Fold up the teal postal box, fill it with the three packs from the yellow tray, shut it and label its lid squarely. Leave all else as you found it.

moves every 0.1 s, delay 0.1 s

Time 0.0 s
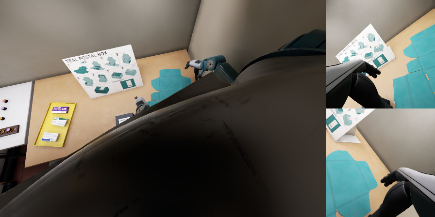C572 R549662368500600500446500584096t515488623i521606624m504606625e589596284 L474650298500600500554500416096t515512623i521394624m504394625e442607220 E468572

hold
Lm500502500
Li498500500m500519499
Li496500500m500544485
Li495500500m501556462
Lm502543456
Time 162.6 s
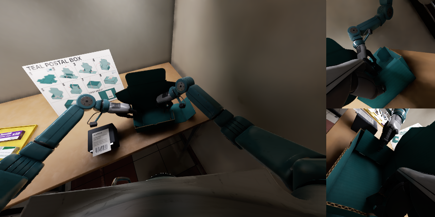C554 R501635348505600504402504519000t518535606i520550607m507545562e568592292 L456631330526596509407528475000t515449622i516416625m506457558e396590257 E494554

L503523499495501507500
L503522499494501509500t500498499i500515499
L504522499494501510500
L504522499494501511500
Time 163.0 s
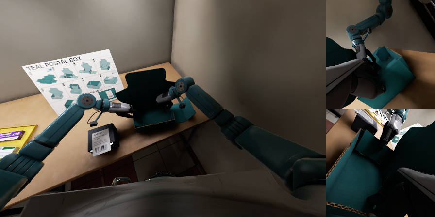C554 R502635348505600504402504519000t518535606i520550607m507545562e569592292 L456630330522597508406524475000t516449621i515417625m507457557e396590258 E494554

L504522499494501511500
L504522499493501510500
L504522499493501510500
L504522499494501510500
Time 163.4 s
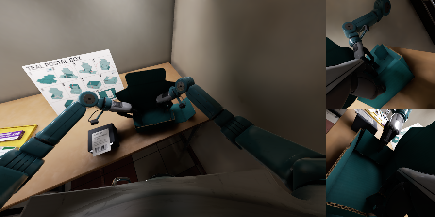C554 R502635348505600504402504519000t518535606i520550607m507545562e569592292 L456630330515599506405516474000t516449621i515417625m507458556e396589260 E494554

L504522499494501511500
L504522499494500511500
L504522499
L503522499495501507500
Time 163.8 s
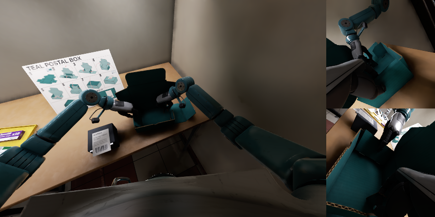C554 R502635348505600504402504519000t518535606i520550607m507545562e569592292 L456630330510599505404511473000t516449621i515417625m507458555e396588262 E494554

hold
hold
R502512499
R502509499
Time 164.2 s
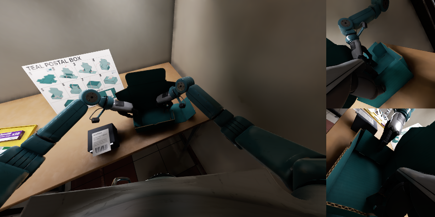C554 R502635348506600504402505518000t518536606i520549607m507545562e569592292 L456630330510599504404511474000t516449621i515417625m507458555e396588262 E494554

R501506500 L502522499
R501504500
R501503501
hold
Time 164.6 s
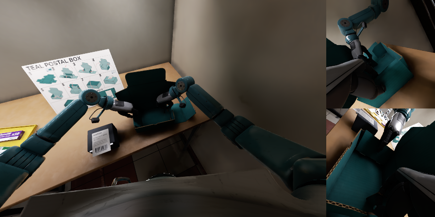C554 R502635348506600503402505518000t518536606i520549607m507545563e569592292 L456630330510599504404511474000t516449621i515417625m507458555e396588261 E494554

hold
Rt503521489i504483488
Rt502510501i500496506m500500501
R500504501t499488516i496523519m500499505
Rt496465518i495545518m500497506
Rt496453512i497550508m499499509
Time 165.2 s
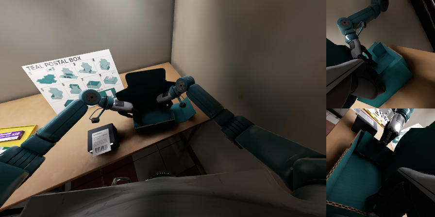C554 R502635347506600503402505518016t517526621i516570626m507543566e569592292 L456630330510599504404511474000t516449621i515417625m507458555e396588262 E494554

Rt498463502i499535498
R500501502500500500500i500517496m500501505
Rt500492498
hold
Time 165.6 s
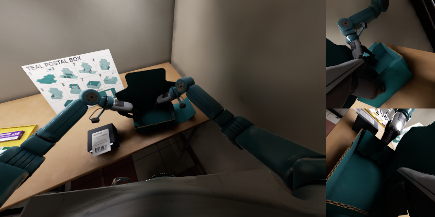C554 R502635347506600503402505518070t515489623i515605624m506543574e569592291 L456630330510599504404511474000t516449621i515417625m507458555e396588261 E494554

hold
hold
hold
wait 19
R501490503t500507502i500492502
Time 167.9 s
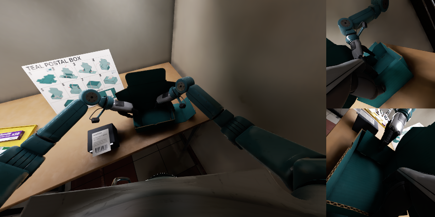C554 R502635347506600503402505518072t515488623i515606623m507543574e569592291 L456630330510599504404511474000t516449621i515417625m507458555e396588261 E494554

R501478503t500513502i500486502
R500470502t500516501i500483501
R499468500499502500500t500512500i500487500
R495471492500508501500t500509499i500488500
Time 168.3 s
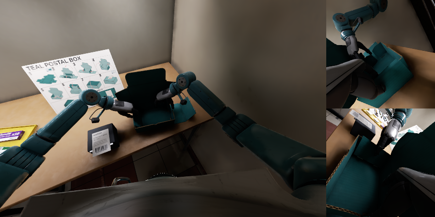C554 R502625347506600503402505518050t515501625i515590625m507543574e570590294 L456630330510599504404511474000t516449621i515417625m507458555e396588261 E494554

R490476483500514502500t500510500i500494500
R487483478500517503500t500507500i500495500
R486488477500518504500t500506500
R486494477500518504500t501506500i501492500m500500499
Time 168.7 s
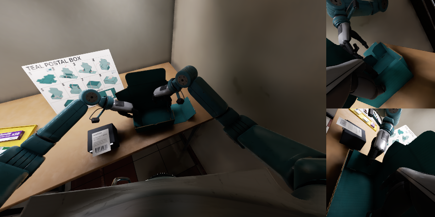C554 R497614338502600503409501541035t515512624i515581625m507543574e571594289 L456630330510599504404511474000t516449621i515417625m507458555e396588261 E494554

R487499477500518503500t501500500i500499500m499500500
R486505477500518503500t500504500i500495500
R486510477500518503500t500499500i500503500m500500501e493515480
R486516477501518504500i500502500e497513481
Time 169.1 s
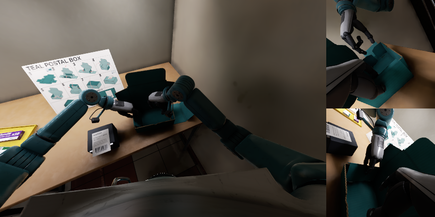C554 R491615328499600504421497561030t516515624i515577625m506543574e568601281 L456630330510599504404511474000t516449621i515417625m507458555e396588262 E494554

R487521478501516503500e500511483
R492525486500511502500e504506489
R496526496500506501500e505504492
R498522504
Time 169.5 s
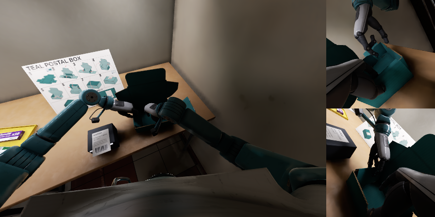C554 R487623320496600506435493576033t516514624i515580625m506543574e569604276 L456630330510599504404511474000t516449621i515417625m507458555e396588262 E494554

R498515509
R498508513
R498502514
R498500511t499501500
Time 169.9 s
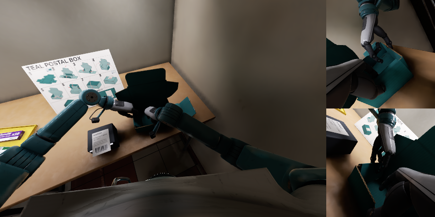C554 R486628322496600505436494576035t517511624i515580625m506543574e568604277 L456630330510599504404511474000t516449621i515417625m507458555e396588262 E494554

R499500507500500501500
Rt498506500
Rt498508500
R500501504t498509500 Lt500499500m500498506
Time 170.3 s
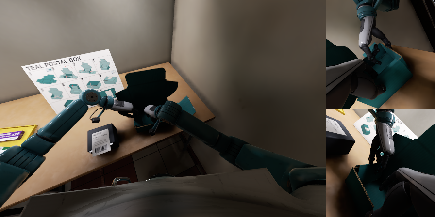C554 R485628324496600505436493577038t516508625i515580625m506543574e567603277 L456630330510599504404511474000t516449621i515416625m507458555e396588262 E494554

Rt498510499 Lt500506501i501514499m500497509
Rt498511499 L500522497t500519503i501513500m500498515
R500501505t498512499 Lt499527503i500512500m499497515
R499500506 L501521496t499524502i500514500m499497517
R499500507t499513499 Li501518500m499494516
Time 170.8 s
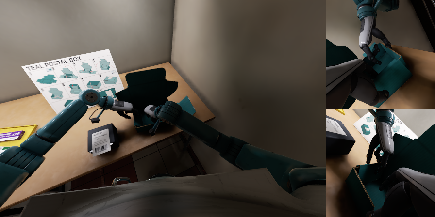C554 R485628324496600505436493577036t514511624i515580625m506543574e568603277 L456630330510599505404511473021t515472624i514411625m507461562e396588261 E494554

R499500507t500512499 L502521496i502524499m499493515
R499500506 Li503528498m499492515
R499500507t500513499 Li503532497m498490515
Rt501514499 Li504535496m498489515
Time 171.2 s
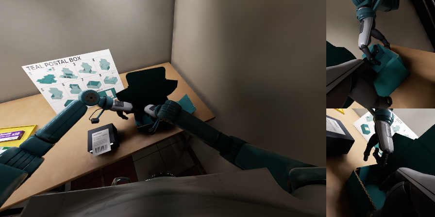C554 R485628325496600505436493577036t514510624i515580625m506543574e567603277 L456630330511599505404512473027t515478624i513410625m507463567e396588261 E494554

Rt501515499 Li505539495m498488514
Rt501516499 Li505542493m499487515
Li506545492m499486515
Rt502517499 Li506548490m499485515
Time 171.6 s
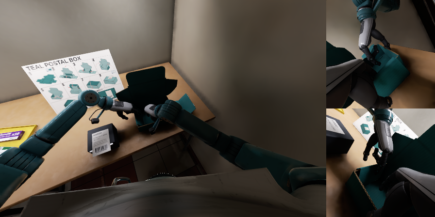C554 R485628325496600505436494577036t514511624i515580625m506543574e567603277 L456630330511599505405512473027t515478624i513410625m507463568e396588260 E494554

Li507550489m498484515
Rt502517499 Li500504501m499499501
Li499500500m499500500
Rt502518498 Li498500500
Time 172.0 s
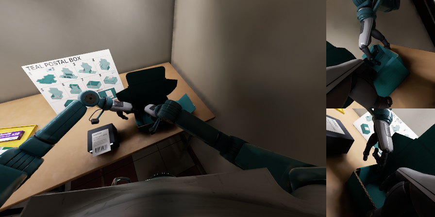C554 R485628325496600505436493576030t515517624i515580625m506543574e567603277 L456631329510599504404511473028t515478624i512408625m507463566e396588260 E494554

Li498500500m500499501
Rt501509499
R499499500500500500500t501506499 Li500503501m500499501
Rt501503500 Li500503501
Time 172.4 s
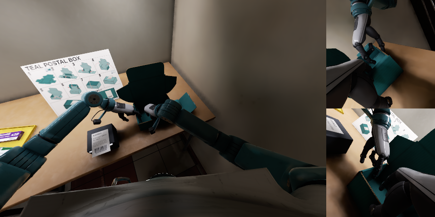C554 R485628325496600505436493577023t515523624i515580625m506543574e567603277 L456633328507600502404507473031t515478624i511403625m507463565e397588261 E494554

Rt501500500 Li501502501
Rt501499500 Li502502501
Rt501497500
Rt500496500 Li501502501m500500501
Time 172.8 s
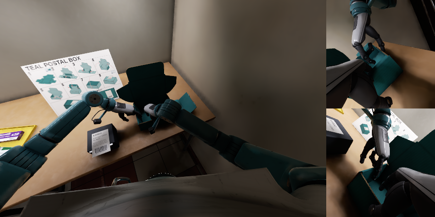C554 R485628325496600505436493577025t516521624i515580625m506543574e567603277 L456634328507600501404507473032t515478624i512401624m507464565e397588261 E494554

Rt500495500 Li501503501
Rt499494500
Rt499495500
hold
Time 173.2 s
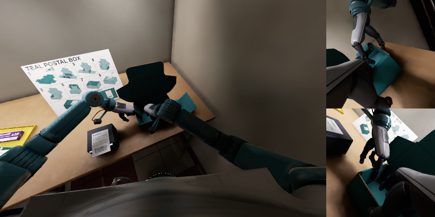C554 R485628325496600505436493577032t516515624i515580625m506543574e567603277 L456634328506600501404507473032t515478624i512400624m507464565e397588261 E494554

Li500503501
hold
hold
hold
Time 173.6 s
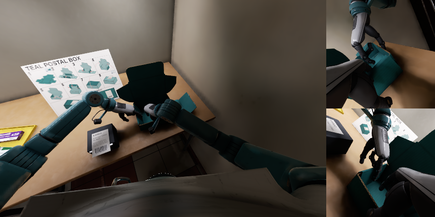C554 R485628325496600505436493577033t516513624i515580625m506543574e567603277 L456634328506600501404506474032t515478624i511398624m507464565e397588261 E494554

R501489497
R503478495500501500500 Li500503501
R507474499501506501500 Lm500500501
R512477506501511500500
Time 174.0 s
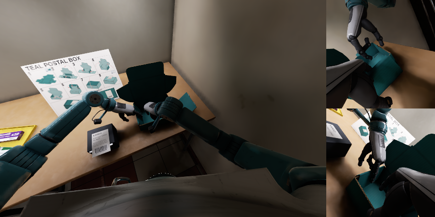C554 R487619324495600506441492580033t515513624i515580625m506543574e567602278 L456634328506600501404506474033t515478624i511397624m507464564e397588261 E494554

R517484511502515500500 Li501504501
R519491514502518501500
R520498515502519501500e505498502 Li500503501
R519502516502518500500e508495506 Li500503501
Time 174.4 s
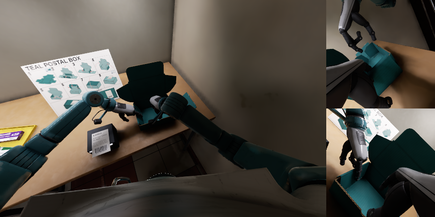C554 R495616331496599510463489592033t515513624i515580625m506543574e567602278 L456634328506600501404506474033t515478624i511397623m507465564e397588261 E494554

R519506517502518500500e506497503
R519508516502518500500
R519508515502519500500
R519508515502519500500 Li500503501
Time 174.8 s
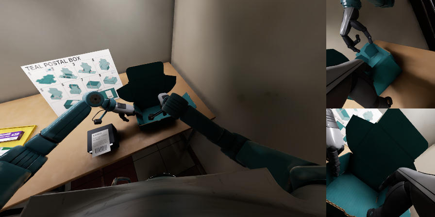C554 R503619337499599513490487599033t515513624i515580625m506543574e568602278 L456634328506600501404506474033t515478624i510397623m507465564e397588261 E494554

R518507515502518500500
R516504514502515500500
R509502508502509501500
R504501503501504500500
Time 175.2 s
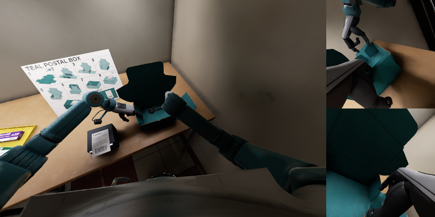C554 R509620342501599516507484599033t515513624i515580625m506543574e567603277 L456634328506600501404506474033t515478624i510396623m507465564e397588261 E494554

hold
Li500503501m500500501
hold
hold
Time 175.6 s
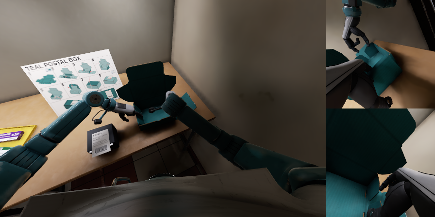C554 R509620342501599516508484598033t515513624i515580625m506543574e567603277 L456634328506600501404506474033t515478624i510396623m507465564e397588261 E494554

hold
R499499499
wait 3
Rt500498501i500503500
Rt500487501i500516498m499505512 Li500503501
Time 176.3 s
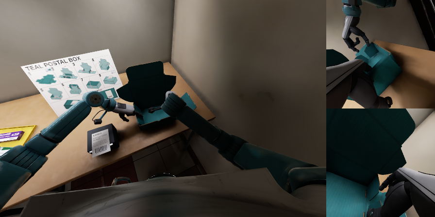C554 R509620342501599516508484598035t515512625i515581625m506543575e566603277 L456634328506600501404506474033t515478624i510396623m507465564e397588261 E494554

Rt497470497i503534492m498525534
Rt498461488i505542484m497565538
Rt501465483i505530487m499579522
Rt501477484i504519488m500560502
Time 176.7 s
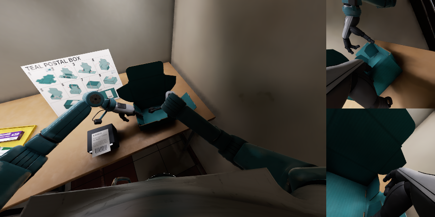C554 R509620342501599516508484598096t515471613i520623611m504611616e566603277 L456634328506600501404506474033t515478624i510396623m507465564e397588261 E494554

Rm501528493
Rt500495496m500512495 Li500503501
Ri500502499
R500505501t501501501m500503499
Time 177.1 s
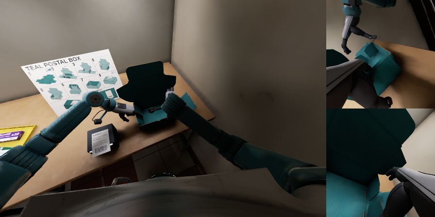C554 R509620342501599516508484598096t515464607i521629607m504629609e566603277 L456634328506600501404506474033t515478624i510395623m507465564e397588261 E494554

R500512502t500506504i500496503m500497502
R500516502500499500500t500502501i500498502m500497502
R500516502t500504503i500497502 Li500503501
R500514502t500512507i500492505m500495502
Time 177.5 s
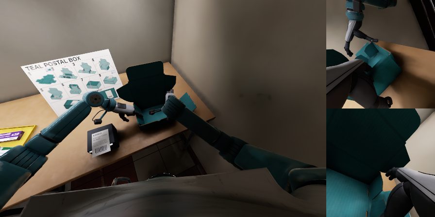C554 R509626343501599516507484598096t515467609i521627609m504627611e567604275 L456634328506600501404506474033t515478624i510395623m507465564e397588261 E494554

R500511502t500500499i500499501m500499500
R500511501t500501501i500499501
R501514501t500497499i500503498m500502500 Li500502501
R500510502
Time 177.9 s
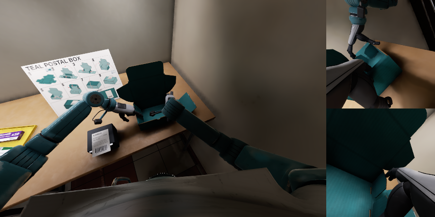C554 R509630343501599516507484598096t514467610i521626610m504627611e567604274 L456634328506600501404506474034t515478624i510393622m507465564e397588261 E494554

Rt501501500i500498501
Rt501503502i500496503m500499501 Li500504501
R500503500t501505503m501498501
Li500505502
